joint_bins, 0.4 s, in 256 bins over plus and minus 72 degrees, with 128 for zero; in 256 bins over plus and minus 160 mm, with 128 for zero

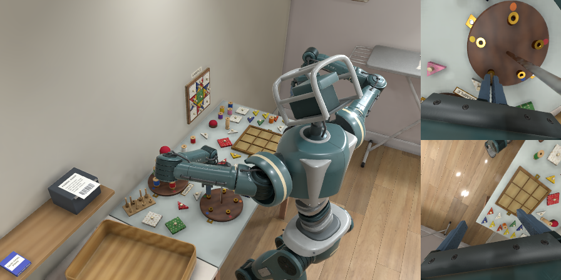R joints 134 78 -117 102 -78 104 -132, 390 -429 302, 0 1 -100, 42 91 0, 110. L joints 99 44 -123 118 -97 63 -61, 377 185 62, 0 0 -100, -71 70 0, 6. Torso joints 409. Base. Camera -520 916 1241, 61 -50 -61, -64 -77 -1

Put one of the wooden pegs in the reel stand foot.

128 128 128 128 128 128 128 255 128 128 128 128 128 128 128 36 128 128 128 128
